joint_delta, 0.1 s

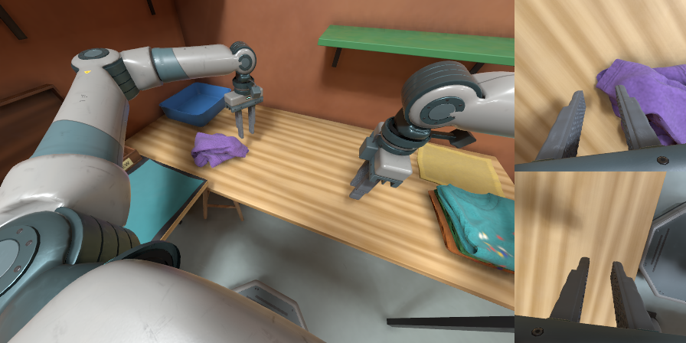R joints 103 30 -89 125 98 -90 0, 475 -86 147, 9 1 -100, -99 -9 -9, 28. L joints 100 50 -97 98 96 -90 -70, 622 323 101, 0 0 -100, -89 46 0, 40. Torso joints 596. Base. Head 26 49. Camera 126 35 519, 59 29 -75, 43 -90 0

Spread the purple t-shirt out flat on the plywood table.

R500500500500499500500500 L496499498494498504394500 B500500500
